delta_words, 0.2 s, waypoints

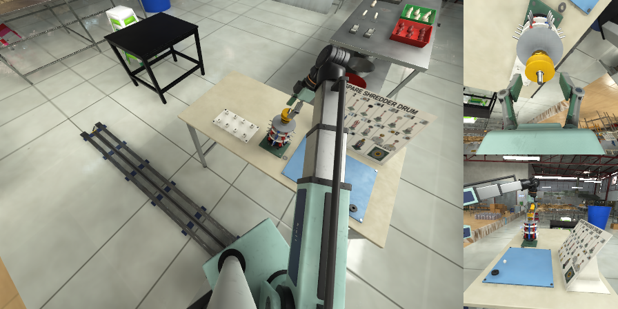R 260 502 511, -26 97 4, -14 0 -99, 69. Base. Camera 783, 0 87 49, 100 0 0

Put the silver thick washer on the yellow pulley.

R right 1 up 51 near 12 tipaway 1 cw 5 tipright 1 close 30 B500500500
